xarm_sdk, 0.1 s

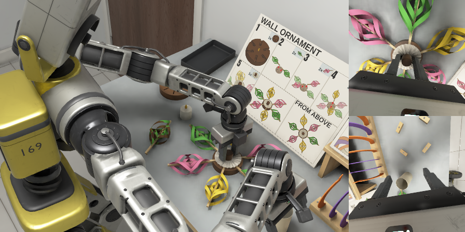R 373 -437 134, 28 -18 -94, -96 -14 -25, 84. L 433 -147 46, 0 0 -100, 100 4 0, 35. Base. Camera -127 -742 974, 38 61 -70, 85 -53 0
right.set_servo_cartesian([373.2, -436.9, 133.8, -165.0, -12.3, -85.2])
right.set_gripper_position(646)
left.set_servo_cartesian([432.5, -146.7, 45.5, -179.8, -0.1, 92.4])
left.set_gripper_position(270)
base.move(0.0, 0.0, 0.0)

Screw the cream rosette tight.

right.set_servo_cartesian([373.2, -436.8, 133.6, -165.0, -12.3, -85.2])
left.set_servo_cartesian([432.7, -146.5, 45.6, -179.8, -0.1, 92.4])
left.set_gripper_position(0)
